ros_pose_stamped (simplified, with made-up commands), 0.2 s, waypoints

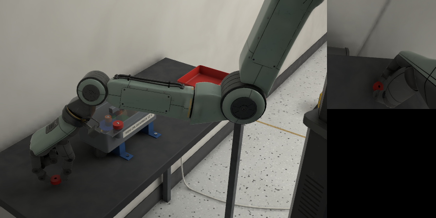R 357 491 834, 0 0 -100, 31 95 0, 10, tips 20 35 149, 21 76 150, 9 53 76, -14 51 67. Camera -471 643 1528, 74 -42 -53, -50 -87 0
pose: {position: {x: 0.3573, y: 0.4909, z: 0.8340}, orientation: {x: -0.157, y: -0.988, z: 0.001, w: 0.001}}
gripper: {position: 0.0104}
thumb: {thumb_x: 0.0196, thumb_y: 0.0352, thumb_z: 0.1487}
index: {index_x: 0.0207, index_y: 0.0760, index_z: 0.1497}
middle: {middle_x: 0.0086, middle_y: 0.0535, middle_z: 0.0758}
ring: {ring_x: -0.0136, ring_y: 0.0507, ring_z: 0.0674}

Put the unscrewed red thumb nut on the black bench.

pose: {position: {x: 0.3572, y: 0.4918, z: 0.8241}, orientation: {x: -0.157, y: -0.988, z: -0.001, w: -0.001}}
gripper: {position: 0.0000}
thumb: {thumb_x: 0.0198, thumb_y: 0.0448, thumb_z: 0.1465}
index: {index_x: 0.0218, index_y: 0.0666, index_z: 0.1470}
middle: {middle_x: 0.0086, middle_y: 0.0535, middle_z: 0.0757}
ring: {ring_x: -0.0136, ring_y: 0.0505, ring_z: 0.0676}
